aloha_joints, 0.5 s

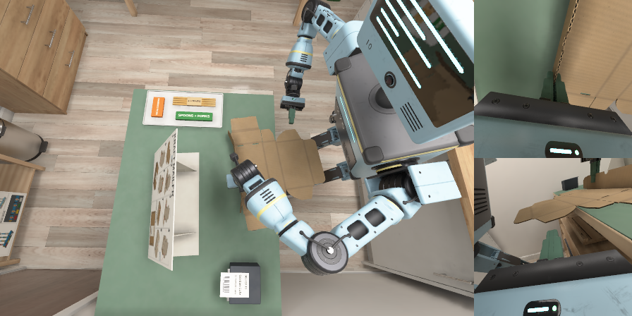R joints 33 77 -75 128 18 33 -174, 227 -149 838, 26 96 -4, 97 -26 1, 0. L joints 124 27 -109 93 -84 75 -26, 525 126 894, 0 0 -100, -100 0 0, 2. Torso joints 415. Base. Camera 607 261 1770, -9 -27 -96, -99 15 5
[2.157, 0.478, -1.896, 1.628, -1.459, 1.303, -0.458, 0.02, 0.573, 1.338, -1.311, 2.234, 0.317, 0.568, -3.032, 0.00, 0.415, 0.000, 0.000, 0.000]

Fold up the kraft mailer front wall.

[2.156, 0.479, -1.896, 1.628, -1.461, 1.301, -0.458, 0.00, 0.450, 1.260, -1.202, 2.151, 0.222, 0.580, -2.980, 0.00, 0.415, 0.000, 0.000, 0.000]
